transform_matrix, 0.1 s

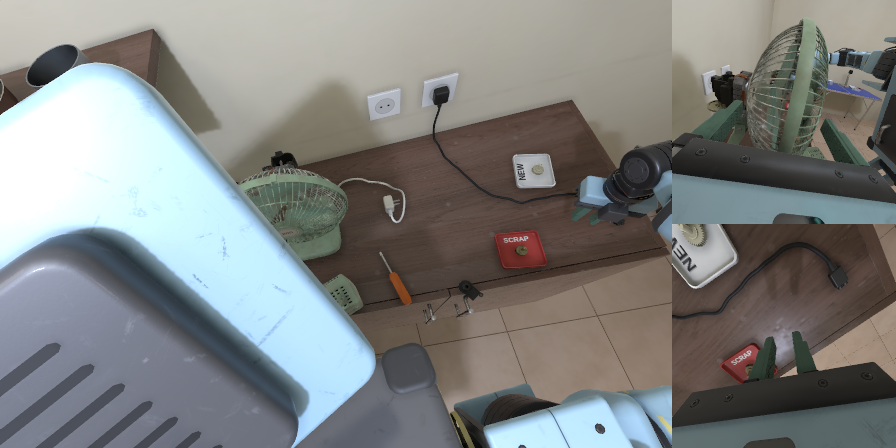R 330 -638 81, 0 0 -100, -57 -82 0, 24. L 487 56 281, -11 -99 -7, -99 11 -3, 110. Base. Camera 182 -142 786, 42 5 -91, -26 -95 -18
right matrix: 0.824 -0.567 -0.002 0.330 -0.567 -0.824 -0.003 -0.638 0.000 0.004 -1.000 0.081; gripper: 0.024
left matrix: -0.033 -0.994 -0.108 0.487 -0.064 0.110 -0.992 0.056 0.997 -0.026 -0.067 0.281; gripper: 0.110
base: 0.000 0.000 0.000

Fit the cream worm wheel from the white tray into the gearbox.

right matrix: 0.737 -0.676 -0.005 0.384 -0.676 -0.737 -0.008 -0.644 0.001 0.009 -1.000 0.084
left matrix: -0.032 -0.994 -0.108 0.489 -0.064 0.110 -0.992 0.056 0.997 -0.025 -0.067 0.280
